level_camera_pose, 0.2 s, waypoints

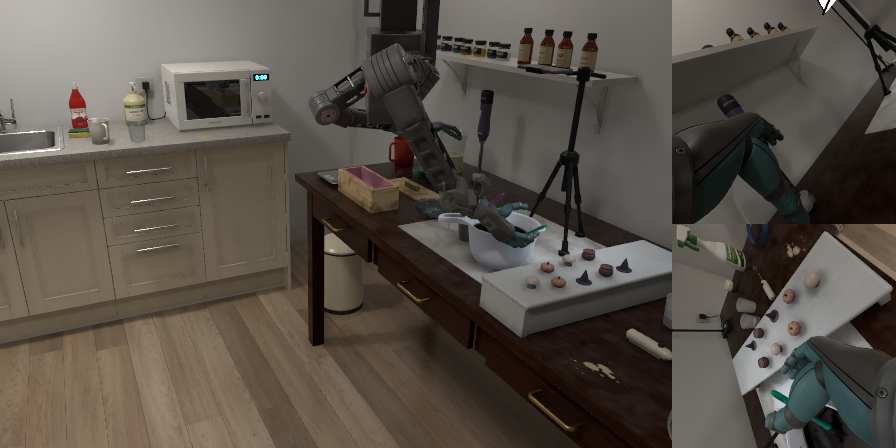R 506 553 1383, 89 4 46, 26 78 -57, 60, tips 15 9 125, 21 84 126, 4 84 125, -12 85 122. L 450 576 2242, 64 77 -7, -75 64 19, 96, tips 15 12 123, 21 -106 124, 4 -106 125, -13 -107 122. Base. Camera 1576, 0 38 93, 100 -1 0
R627638596589504546526578443060t500500500i500500500m500500500r500500500 L613644811564577493425564519096t500500500i500500500m500500500r500500500 B500500500

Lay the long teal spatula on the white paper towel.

R631644599588505546526578443053t500504500i500496500m500495500r500495500
